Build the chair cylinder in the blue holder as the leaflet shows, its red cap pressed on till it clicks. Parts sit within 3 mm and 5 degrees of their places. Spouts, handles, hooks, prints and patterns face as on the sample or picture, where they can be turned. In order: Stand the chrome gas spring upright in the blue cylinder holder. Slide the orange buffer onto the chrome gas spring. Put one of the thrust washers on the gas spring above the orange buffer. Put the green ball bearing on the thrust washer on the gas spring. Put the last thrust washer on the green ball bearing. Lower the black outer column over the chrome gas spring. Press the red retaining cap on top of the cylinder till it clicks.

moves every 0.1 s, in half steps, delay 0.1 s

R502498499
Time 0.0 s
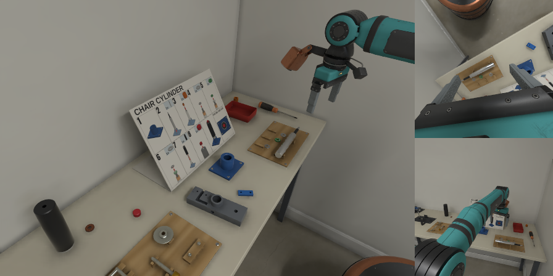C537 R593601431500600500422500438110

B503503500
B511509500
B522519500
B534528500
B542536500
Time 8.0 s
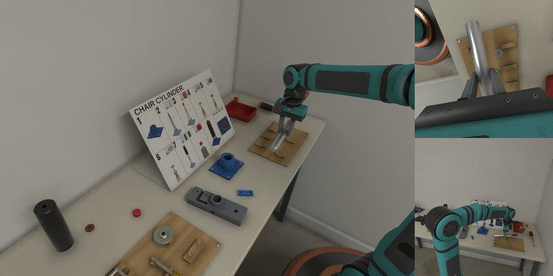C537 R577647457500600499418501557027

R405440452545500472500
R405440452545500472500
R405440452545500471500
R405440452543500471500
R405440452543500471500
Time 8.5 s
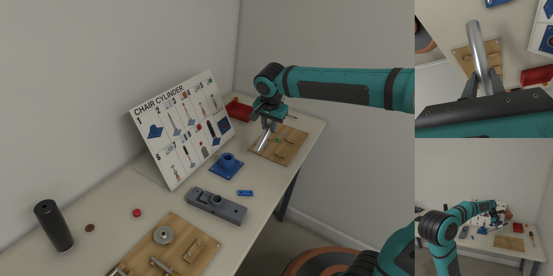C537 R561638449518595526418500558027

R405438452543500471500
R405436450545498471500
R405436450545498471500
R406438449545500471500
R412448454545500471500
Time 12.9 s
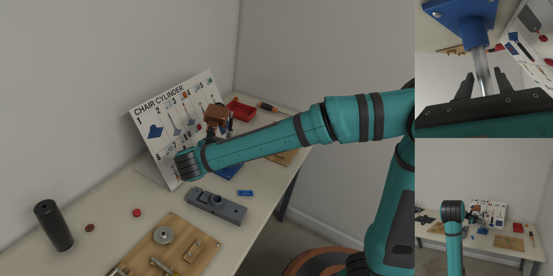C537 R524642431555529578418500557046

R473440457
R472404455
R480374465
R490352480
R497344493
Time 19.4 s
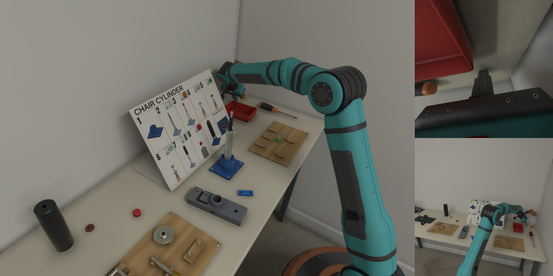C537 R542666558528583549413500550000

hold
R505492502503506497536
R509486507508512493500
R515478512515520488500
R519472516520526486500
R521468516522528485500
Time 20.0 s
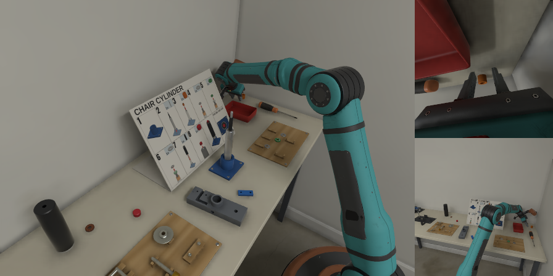C537 R544664560534579550417501556036

R521470516520528486500
R516474513517524487500
R512480508513518489500
R508486505508512493500
R507488502507508495500
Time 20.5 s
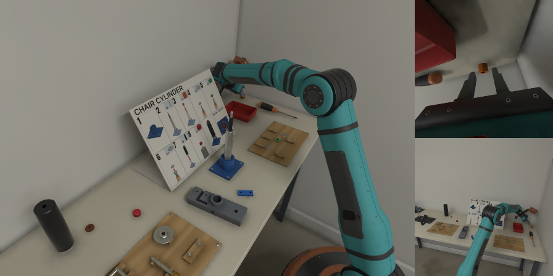C537 R547660562549570552427500568036

hold
hold
hold
hold
R509510507
R519522516
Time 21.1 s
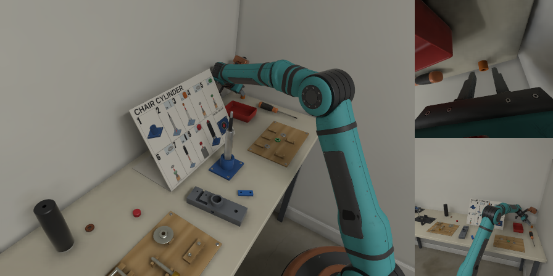C537 R548659563551568552429500570036

R525532521
R523530521
R516522515
R512514508
R508508504
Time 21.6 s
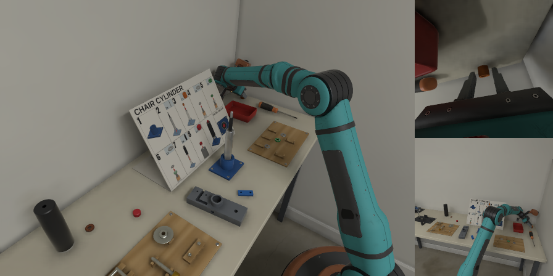C537 R551665567551568552429500570036

R505502502
hold
R502498499500500500464
hold
hold
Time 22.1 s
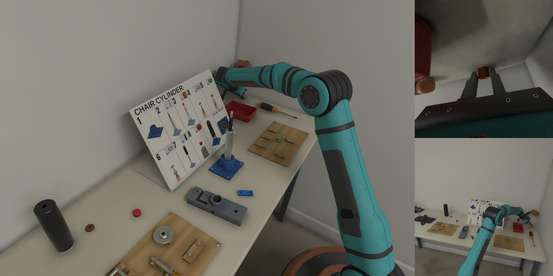C537 R552666567551568552429500570023

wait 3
R501470497
R502440493
R508402476
R514382452
R524386421
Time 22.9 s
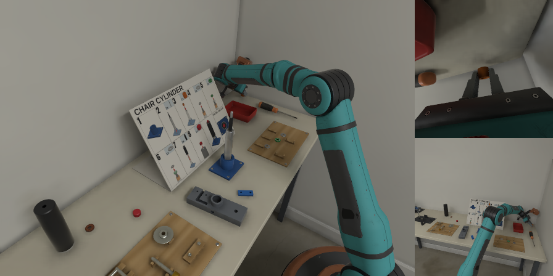C537 R553659567551568552429500570023

R533402394
R539420375
R541434363
R534440357
R527442355
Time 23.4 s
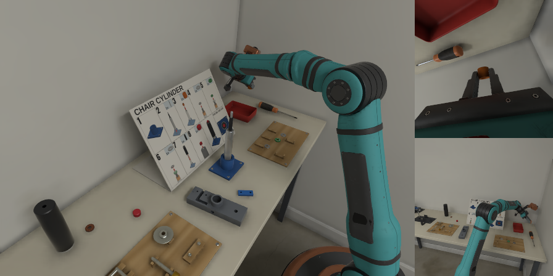C537 R558641548551568553428499570023

R516442353
R503440354
R490440352
R480440354
R470442355
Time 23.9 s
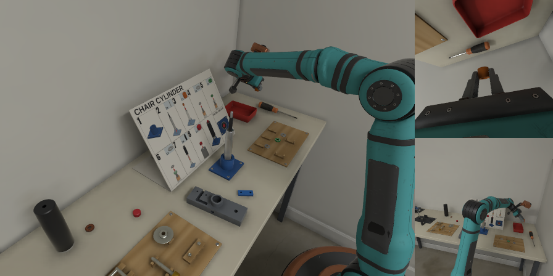C537 R561630520551568553428499570023

R462442358
R455442361
R449442363
R443442363
R439444365
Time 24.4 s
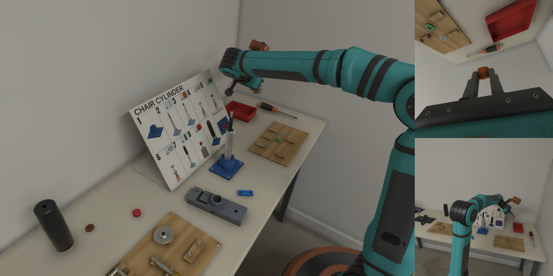C537 R553620494551568553428500570023

R439444365
R437444365
R439442365
R437444365
R437444365
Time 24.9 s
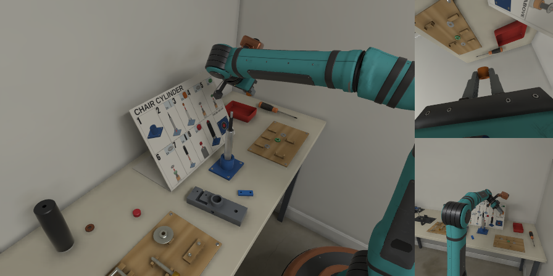C537 R541609468551568553428500570023

R437444365
R438444367
R441444370
R446448384
R454458400
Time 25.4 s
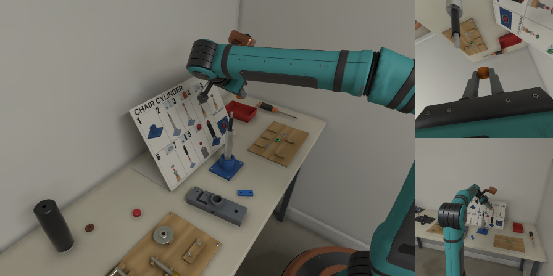C537 R529599443551568553428500570023

R467476429
R480490456
R492500479
R497504493
hold
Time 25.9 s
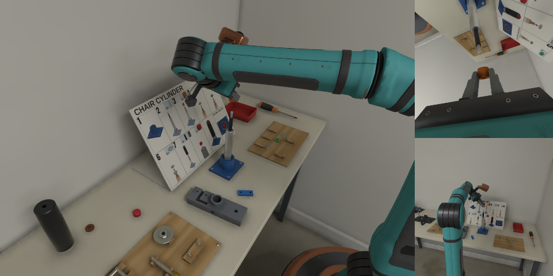C537 R522595429551568552429500570023

hold
R502500499
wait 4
R504498500
hold
hold
R507516502
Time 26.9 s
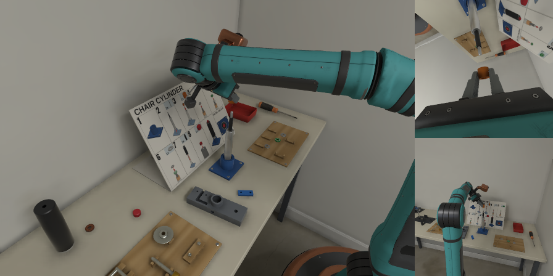C537 R522595429551568552429500570023

R507534502
R507544502
R504544500
R504542500
R504538500
